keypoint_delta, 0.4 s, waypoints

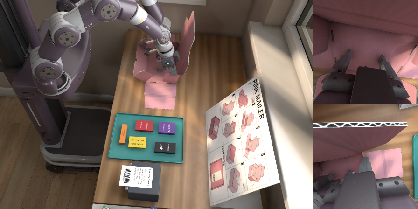R 111 935 889, 31 95 -1, -6 1 -100, 0. L 57 1011 1031, 1 100 0, -6 0 -100, 84. Base. Camera 1766, 3 80 60, 100 -4 0

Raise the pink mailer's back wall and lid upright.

R492509500448510508448510499 L498506500502501496502501505 B500500500
